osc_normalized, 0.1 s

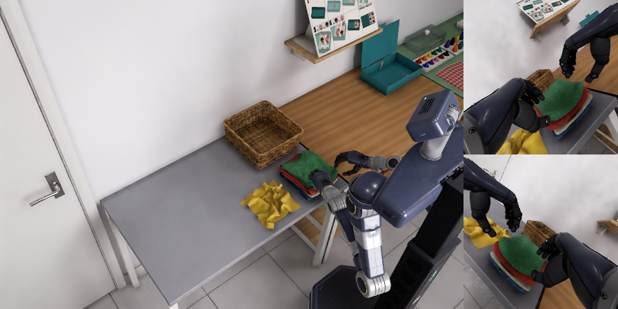R 371 -62 945, 43 27 -86, 81 31 50, 35, tips 15 22 124, 21 71 126, 4 71 126, -13 72 121, -27 74 109. L 371 63 945, 43 -28 -86, -80 31 -51, 35, tips 15 -22 124, 21 -71 125, 4 -72 125, -13 -72 122, -27 -74 109. Base. Camera -355 1086 2389, 55 -41 -73, -60 -80 0

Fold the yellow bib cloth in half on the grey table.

[0.002, 0.001, 0.005, 0.000, 0.000, 0.000, 0.27, 0.000, 0.000, 0.000, 0.000, 0.000, 0.000, 0.000, 0.000, 0.000, 0.000, 0.000, 0.000, 0.000, 0.000, 0.000, -0.001, 0.000, 0.004, 0.000, 0.000, 0.000, 0.27, 0.000, 0.000, 0.000, 0.000, 0.000, 0.000, 0.000, 0.000, 0.000, 0.000, 0.000, 0.000, 0.000, 0.000, 0.000, 0.000, 0.000, 0.000]
